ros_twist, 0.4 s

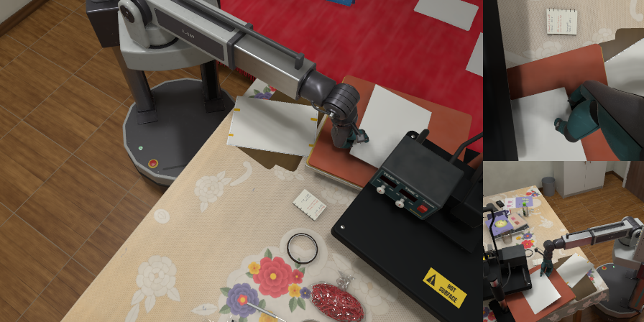R 574 541 113, 5 85 -53, -6 -52 -85, 10, tips 16 37 121, 21 62 123, 2 61 123, -12 62 119, -29 59 107. Camera 1015 82 1014, -44 10 -89, 20 98 0

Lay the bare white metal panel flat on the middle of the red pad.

twist: {linear: {x: -0.004, y: -0.035, z: 0.003}, angular: {x: -0.17, y: -0.03, z: 0.03}}
gripper: {position: 0.046}
thumb: {thumb_x: 0.000, thumb_y: -0.036, thumb_z: 0.000}
index: {index_x: 0.000, index_y: 0.049, index_z: -0.006}
middle: {middle_x: 0.005, middle_y: 0.035, middle_z: 0.000}
ring: {ring_x: 0.000, ring_y: 0.026, ring_z: 0.000}
little: {little_x: 0.001, little_y: 0.043, little_z: -0.002}
